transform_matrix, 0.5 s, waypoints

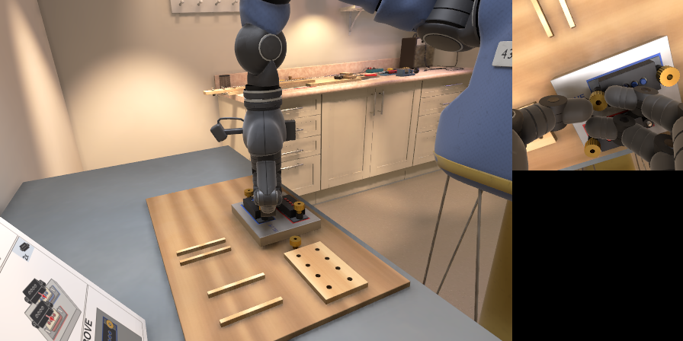R 571 -141 55, 1 0 -100, -36 -93 0, 1, tips 0 -16 159, 15 16 162, -15 -1 154. Camera 749 333 319, -30 -89 -36, -94 34 -6
matrix: 0.934 -0.358 0.006 0.571 -0.358 -0.934 -0.004 -0.141 0.007 0.001 -1.000 0.055; gripper: 0.001; thumb: 0.000 -0.016 0.159; index: 0.015 0.016 0.162; middle: -0.015 -0.001 0.154

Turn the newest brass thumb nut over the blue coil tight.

matrix: 0.263 -0.965 0.002 0.576 -0.965 -0.263 -0.003 -0.138 0.003 -0.001 -1.000 0.055; gripper: 0.000; thumb: 0.000 -0.003 0.151; index: 0.015 0.000 0.153
